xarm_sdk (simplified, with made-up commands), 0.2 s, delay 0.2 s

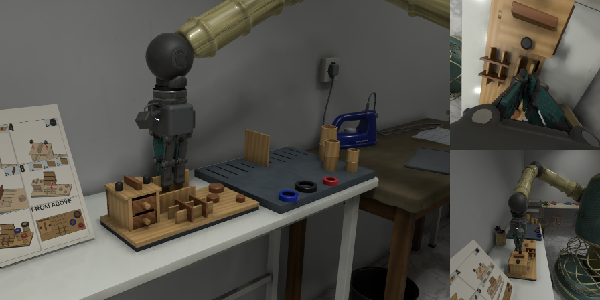R 664 226 79, 0 1 -100, 99 -11 0, 4. Camera 21 766 377, 65 -71 -28, -73 -68 2
arm.set_servo_cartesian([664.0, 226.1, 78.5, -179.8, -0.6, 83.5])
arm.set_gripper_position(29)

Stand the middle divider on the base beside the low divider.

arm.set_servo_cartesian([664.4, 226.4, 73.2, -179.5, -0.1, 83.4])
arm.set_gripper_position(0)
